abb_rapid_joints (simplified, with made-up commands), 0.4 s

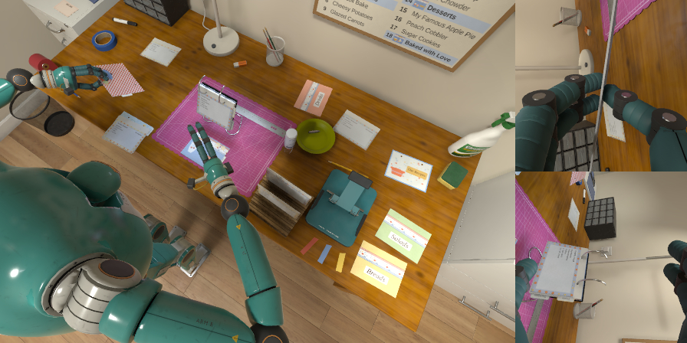R joints 24 80 -34 131 -25 9 101, 396 -124 285, 45 88 -15, 17 8 98, 120, tips 0 -69 145, 12 68 146, -12 68 146. L joints -14 66 12 112 104 -30 -37, 439 398 191, 78 -47 -42, -41 14 -90, 0, tips 0 8 145, 12 -4 146, -12 -6 146. Torso joints 485. Base. Camera 218 -458 948, 28 20 -94, 55 -83 -1
T_ROB_R: MoveAbsJ [24.1,80.1,-34.4,131.0,-25.5,9.3,101.3], v10, fine, tool0;
T_ROB_R: g_MoveTo 120.3;
T_ROB_R: Set_thumb [0.0,-69.4,145.3];
T_ROB_R: Set_index [11.5,68.2,146.4];
T_ROB_R: Set_middle [-11.5,67.8,146.4];
T_ROB_L: MoveAbsJ [-13.9,66.2,11.6,112.0,103.7,-30.2,-36.7], v10, fine, tool0;
T_ROB_L: g_MoveTo 0.0;
T_ROB_L: Set_thumb [0.0,8.2,144.9];
T_ROB_L: Set_index [11.5,-4.2,146.4];
T_ROB_L: Set_middle [-11.5,-5.8,146.1];
Set_torso [484.8];
Set_base [0.0,0.0,0.0];

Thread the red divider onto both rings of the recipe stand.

T_ROB_R: MoveAbsJ [24.0,80.3,-34.0,131.2,-25.4,9.3,101.3], v10, fine, tool0;
T_ROB_R: g_MoveTo 120.4;
T_ROB_R: Set_thumb [0.0,-69.3,145.3];
T_ROB_R: Set_index [11.5,67.3,146.7];
T_ROB_R: Set_middle [-11.5,68.2,146.3];
T_ROB_L: MoveAbsJ [17.2,76.6,-8.0,111.0,84.7,-38.4,2.3], v400, fine, tool0;
T_ROB_L: Set_thumb [0.0,-6.0,137.2];
T_ROB_L: Set_index [11.5,8.6,140.3];
T_ROB_L: Set_middle [-11.5,4.5,141.7];
Set_torso [483.4];
